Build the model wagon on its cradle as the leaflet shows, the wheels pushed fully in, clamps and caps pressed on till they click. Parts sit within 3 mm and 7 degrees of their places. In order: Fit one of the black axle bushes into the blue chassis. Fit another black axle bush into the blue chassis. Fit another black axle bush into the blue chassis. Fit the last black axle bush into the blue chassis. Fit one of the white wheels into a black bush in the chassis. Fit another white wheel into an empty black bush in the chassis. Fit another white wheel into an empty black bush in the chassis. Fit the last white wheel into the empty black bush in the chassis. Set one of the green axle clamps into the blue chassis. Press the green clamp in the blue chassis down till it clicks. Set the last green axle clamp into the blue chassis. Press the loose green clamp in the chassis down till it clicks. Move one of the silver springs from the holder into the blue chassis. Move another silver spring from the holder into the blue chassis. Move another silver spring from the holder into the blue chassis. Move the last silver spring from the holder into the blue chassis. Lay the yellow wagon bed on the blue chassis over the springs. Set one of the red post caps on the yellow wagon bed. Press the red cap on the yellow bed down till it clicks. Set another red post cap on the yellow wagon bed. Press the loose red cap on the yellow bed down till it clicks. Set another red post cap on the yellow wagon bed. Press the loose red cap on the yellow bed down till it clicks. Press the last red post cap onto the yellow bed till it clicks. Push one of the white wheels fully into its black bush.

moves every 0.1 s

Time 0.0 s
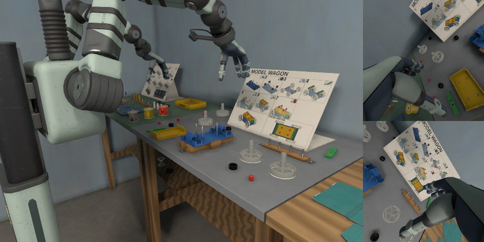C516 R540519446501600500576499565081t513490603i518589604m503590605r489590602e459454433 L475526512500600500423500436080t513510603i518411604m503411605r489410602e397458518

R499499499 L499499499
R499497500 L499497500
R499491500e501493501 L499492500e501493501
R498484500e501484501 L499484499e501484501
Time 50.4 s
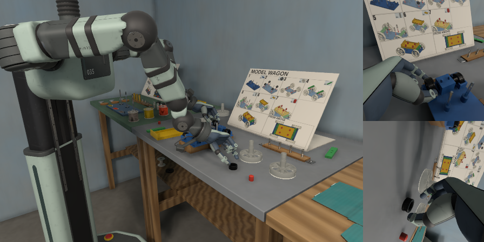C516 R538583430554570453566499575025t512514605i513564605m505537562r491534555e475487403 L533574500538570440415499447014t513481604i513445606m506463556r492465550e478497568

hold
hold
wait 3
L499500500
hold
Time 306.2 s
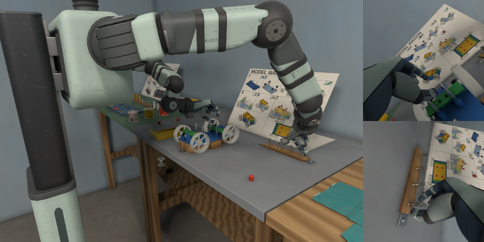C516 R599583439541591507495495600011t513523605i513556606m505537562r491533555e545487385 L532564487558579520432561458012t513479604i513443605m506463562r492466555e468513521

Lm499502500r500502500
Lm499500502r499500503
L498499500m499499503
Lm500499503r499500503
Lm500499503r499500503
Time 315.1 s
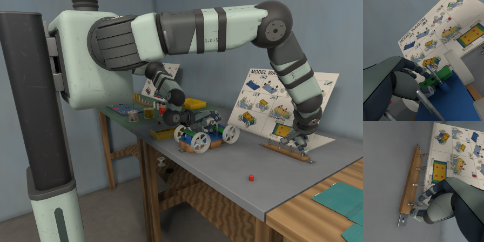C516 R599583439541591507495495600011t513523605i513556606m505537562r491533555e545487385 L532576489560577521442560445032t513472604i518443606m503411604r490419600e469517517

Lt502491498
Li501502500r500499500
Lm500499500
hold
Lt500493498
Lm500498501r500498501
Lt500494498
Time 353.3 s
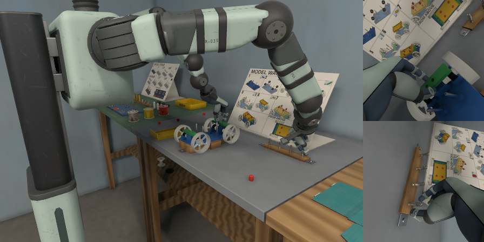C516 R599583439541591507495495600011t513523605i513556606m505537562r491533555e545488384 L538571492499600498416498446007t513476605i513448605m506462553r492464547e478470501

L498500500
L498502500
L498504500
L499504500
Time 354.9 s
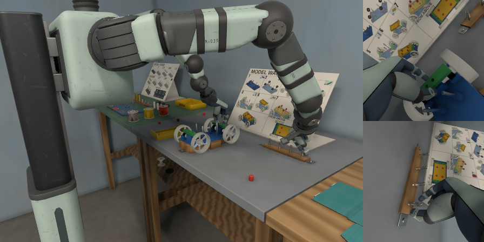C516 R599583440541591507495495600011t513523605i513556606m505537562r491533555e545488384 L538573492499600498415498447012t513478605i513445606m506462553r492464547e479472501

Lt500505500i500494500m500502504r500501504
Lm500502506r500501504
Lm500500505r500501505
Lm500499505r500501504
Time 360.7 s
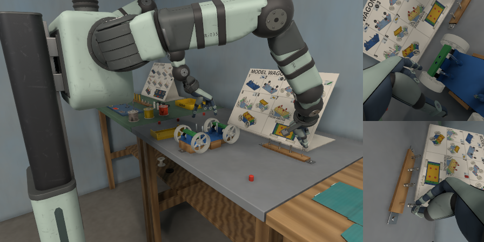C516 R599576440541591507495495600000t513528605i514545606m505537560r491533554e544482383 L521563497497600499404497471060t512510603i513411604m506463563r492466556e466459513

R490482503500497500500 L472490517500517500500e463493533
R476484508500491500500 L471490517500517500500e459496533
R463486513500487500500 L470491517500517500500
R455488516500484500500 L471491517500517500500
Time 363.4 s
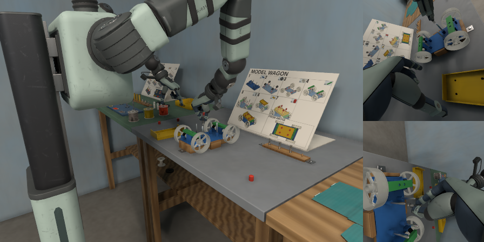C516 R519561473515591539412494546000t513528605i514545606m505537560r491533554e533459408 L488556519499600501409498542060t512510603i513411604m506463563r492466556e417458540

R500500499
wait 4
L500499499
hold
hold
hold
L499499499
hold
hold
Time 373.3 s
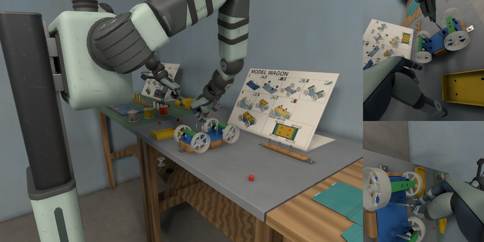C516 R518562473518590539411498546000t513528605i514545606m505537560r491533554e532459409 L488556519499600501409498542060t512510603i513411604m506463563r492466556e417458540

hold
hold
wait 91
R499500499
R499501499501501501500
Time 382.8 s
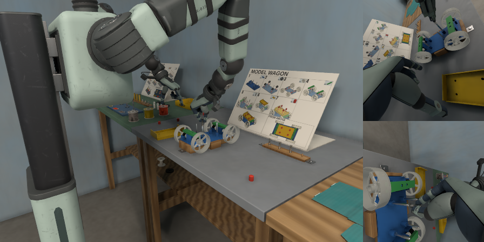C516 R518562473518590539411498546000t513528605i514545606m505537560r491533554e532459409 L488556519499600501409498542060t512510603i513411604m506463563r492466556e417458540

R499502499
R499504499
R499505499
R500504499
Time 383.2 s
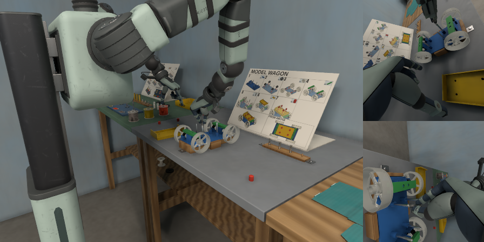C516 R518564473517590540411496546000t513528605i514545606m505537560r491533554e533461410 L488556519499600501409498542060t512510603i513411604m506463563r492466556e417458540

R500502499
hold
hold
hold
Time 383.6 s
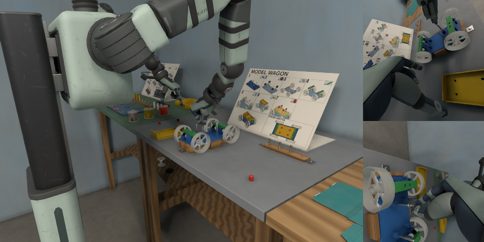C516 R518565473517590540411496546000t513528605i514545606m505537560r491533554e533461410 L488556519499600501409498542060t512510603i513411604m506463563r492466556e417458540

hold
hold
hold
hold
hold
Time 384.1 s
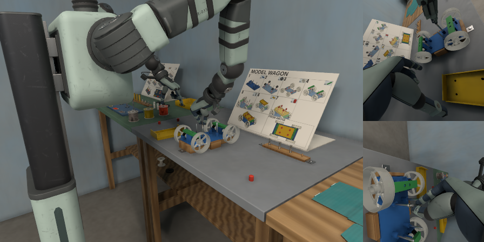C516 R518565473517590540411496546000t513528605i514545606m505537560r491533554e533461410 L488556519499600501409498542060t512510603i513411604m506463563r492466556e417458540

hold
hold
hold
hold
R500504499
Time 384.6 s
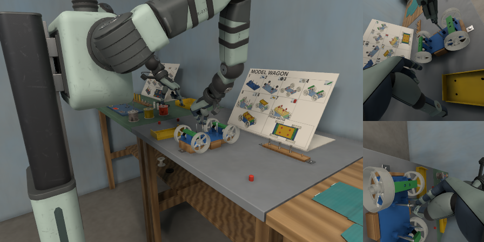C516 R518565473517590540411496546000t513528605i514545606m505537560r491533554e533461410 L488556519499600501409498542060t512510603i513411604m506463563r492466556e417458540

R500509499
R499513499
R499514498
R500512499
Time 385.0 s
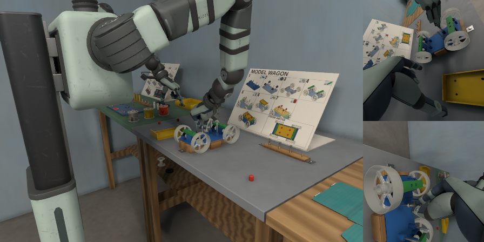C516 R518570473517590539411496546000t513528605i514545606m505537560r491533554e535466412 L488556519499600501409498542060t512510603i513411604m506463563r492466556e417458540

R500509499
R499505498
hold
hold
hold
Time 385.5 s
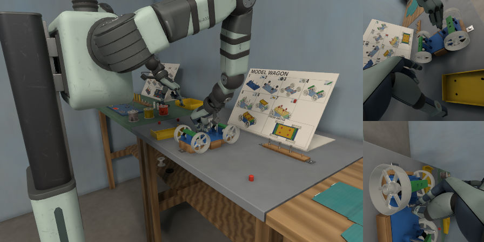C516 R518573473517590540411497546000t513528605i514545606m505537560r491533554e535468412 L488556519499600501409498542060t512510603i513411604m506463563r492466556e417458540

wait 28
Rt501503499
Rt500501500
Rt500499500i500501500
hold
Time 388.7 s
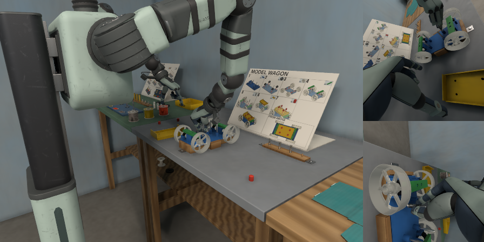C516 R518573473517590540411496546002t513527605i514544606m505537560r491533554e535468412 L488556519499600501409498542060t512510603i513411604m506463563r492466556e417458540

Rt500499500i500502501
Ri499503501
Rt500496499i499507500
Rt500494499i498510499m500500501r500500501
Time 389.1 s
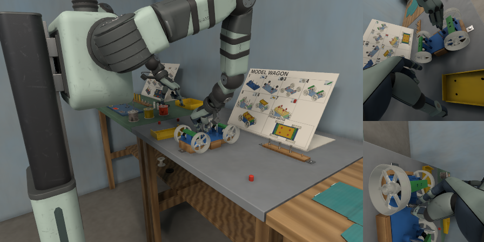C516 R518573473517590539411497546005t512525605i513547606m505537560r491533554e535468412 L488556519499600501409498542060t512510603i513411604m506463563r492466556e417458540

Ri499510499
Rt500498500i499509500m500500502
Rt500501500i500504499
Rt500502500
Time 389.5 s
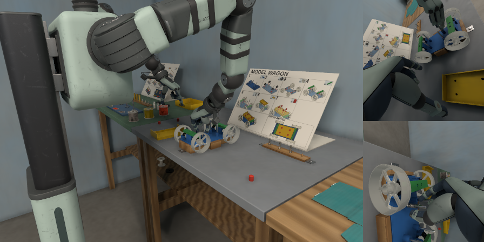C516 R518573473517590539411497546014t512521605i512557606m505537562r491533555e535468412 L488556519499600501409498542060t512510603i513411604m506463563r492466556e417458540

R499497499t500502500i500499499
R499492499
R500487499
R500485499
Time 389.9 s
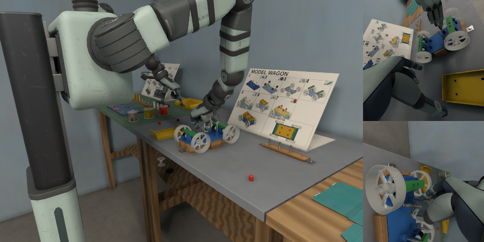C516 R518570473517590540411496546012t512523605i513556605m505537562r491533555e534465412 L488556519499600501409498542060t512510603i513411604m506463563r492466556e417458540

R504484498500502500500
R515483495500506500500
R527485491500511501500e505492478
R537492489500515501500e508498475
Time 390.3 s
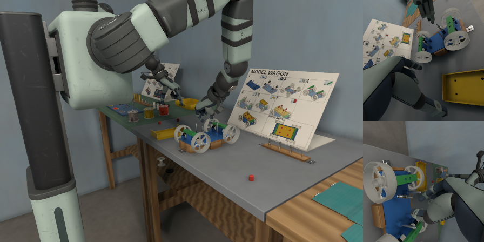C516 R524563471520590538416496554011t512523605i513556605m505537562r491533555e534460405 L488556519499600501409498542060t512510603i513411604m506463563r492466556e417458540

R543499487500517500500
R544503487500518500500
R544504488500518500500
R544506488500518500500
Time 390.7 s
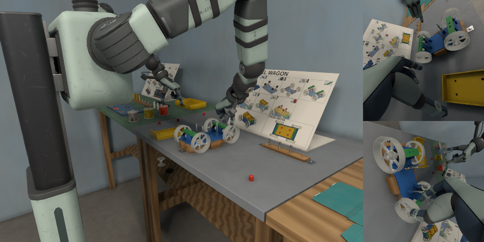C516 R544563465529591531433496575011t512523605i513556605m505537562r491533555e537462396 L488556519499600501409498542060t512510603i513411604m506463563r492466556e417458540

R544508488500518500500
R544509487500518500500
R544509487500518500500
R544510488500518500500
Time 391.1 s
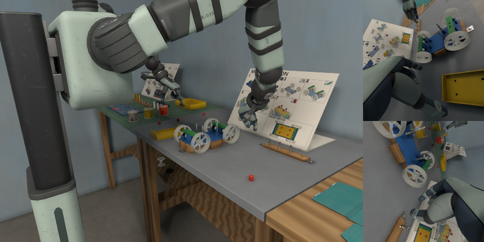C516 R564567458536591522456495590011t512523605i513556605m505537562r491533555e540467391 L488556519499600501409498542060t512510603i513411604m506463563r492466556e417458540

R544511488500518500500
R543512488500517500500
R542512489501517500500
R537512490501515500500
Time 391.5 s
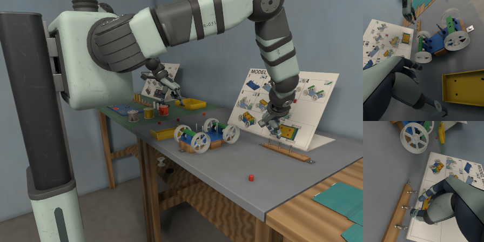C516 R583573452540591512481495598011t512523605i513556605m505537562r491533555e543475389 L488556519499600501409498542060t512510603i513411604m506463563r492466556e417458540

R530511491500512500500
R520509494500509500500
R511506497500506500500
R504502498
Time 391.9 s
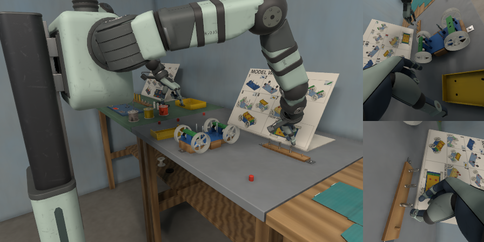C516 R593577449540591507496494600011t512523605i513556605m505537562r491533555e544481390 L488556519499600501409498542060t512510603i513411604m506463563r492466556e417458540

R500500499
hold
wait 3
R498499500
hold
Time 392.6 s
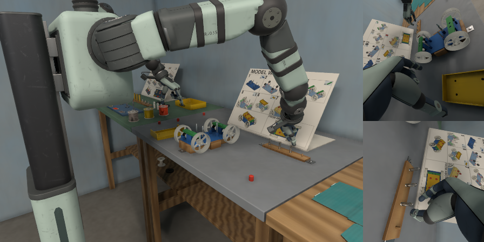C516 R593577449540591507496495600011t512523605i513556605m505537562r491533555e544481390 L488556519499600501409498542060t512510603i513411604m506463563r492466556e417458540

hold
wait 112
R500503499
R500507499500499499500
R499509499
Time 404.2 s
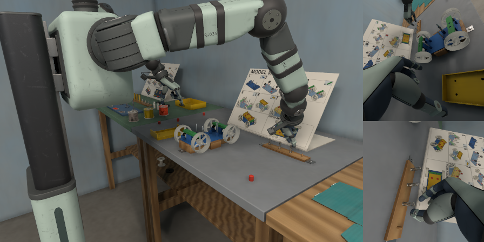C516 R593579449541591507495495600011t512523605i513556605m505537562r491533555e544482390 L488556519499600501409498542060t512510603i513411604m506463563r492466556e417458540

R499509499
R499506500
R499504499
hold
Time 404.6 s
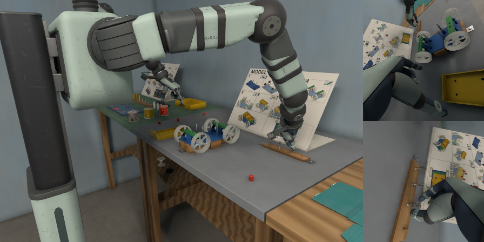C516 R593582449541591507495495600011t512523605i513556605m505537562r491533555e545485391 L488556519499600501409498542060t512510603i513411604m506463563r492466556e417458540

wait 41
Rt500501500i500499500
R499499500t500505500i500496500
Ri500495500
Rt500505500i500495500
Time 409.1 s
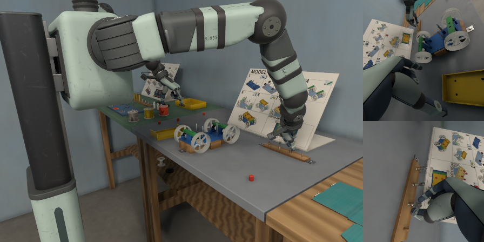C516 R593582449541591507495495600007t512526605i513553605m505537562r491533555e545485391 L488556519499600501409498542060t512510603i513411604m506463563r492466556e417458540

Rt500505500i501495500
Rt500505500i501495500
Rt500505500i501495500
Ri500496500
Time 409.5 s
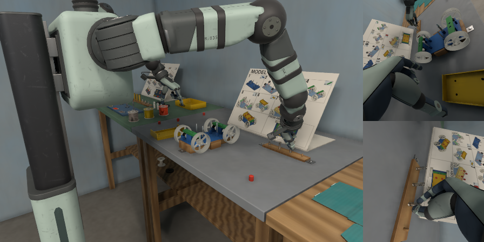C516 R593582449541591507495495600000t512530605i514549606m505537562r491533555e545485391 L488556519499600501409498542060t512510603i513411604m506463563r492466556e417458540

Rt500502499i500498499m500500499
R499498500r500500499e501503497
R499496499m500500498e501501497
R499494499
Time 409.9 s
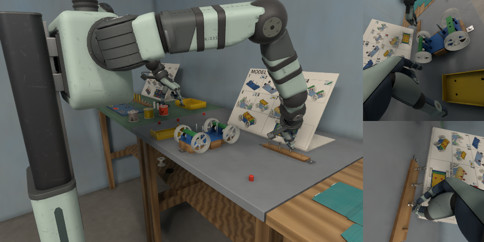C516 R593582449541591507495495600000t512530605i513548606m505537561r491533554e545485390 L488556519499600501409498542060t512510603i513411604m506463563r492466556e417458540

R499491500
R499489500
R499488499
R499486499
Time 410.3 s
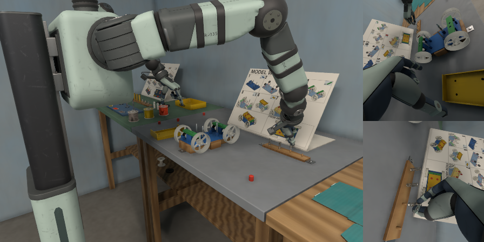C516 R593578449541591507495495600000t512530605i513548605m505537560r491533554e544481389 L488556519499600501409498542060t512510603i513411604m506463563r492466556e417458540

R499483500
R491483502500496500500
R480486506500491500500
R470489509500487500500
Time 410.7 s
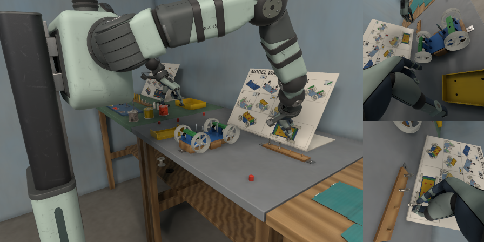C516 R589571451541591509489495599000t512530605i513548605m505537560r491533554e543475388 L488556519499600501409498542060t512510603i513411604m506463563r492466556e417458540

R464490511500484500500
R461491512500482500500
R461492512501482500500
R462492512501483500500
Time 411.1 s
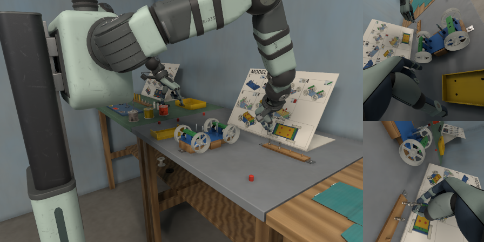C516 R573568457537591520464494593000t512530605i513548605m505537560r491533554e541470390 L488556519499600501409498542060t512510603i513411604m506463563r492466556e417458540

R462493512500483500500
R463493512500482500500e496494509
R462493512500482501500e496495509
R462493511500482501500
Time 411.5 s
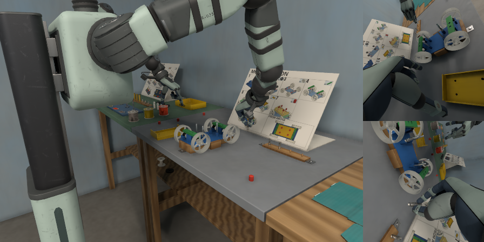C516 R557565464530591529441494580000t512530605i513548605m505537560r491533554e539466394 L488556519499600501409498542060t512510603i513411604m506463563r492466556e417458540

R463494511500483500500
R462494512500483500500
R462494512500482500500
R463495512500482500500
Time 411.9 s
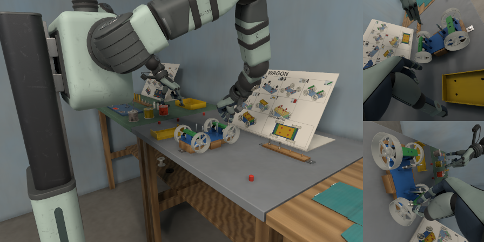C516 R540562470522591536421495561000t512530605i513548605m505537560r491533554e537463402 L488556519499600501409498542060t512510603i513411604m506463563r492466556e417458540

R463495512500483500500
R463495512501483501500
R463496512501483501500
R466497511500484500500
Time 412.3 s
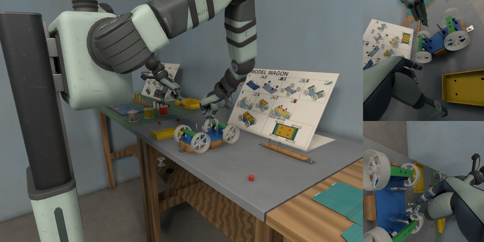C516 R524561477511591541408494539000t512530605i513548605m505537560r491533554e533462410 L488556519499600501409498542060t512510603i513411604m506463563r492466556e417458540

R470498509500486500500
R478500507500489500500
R485502504500493500500
R492501501
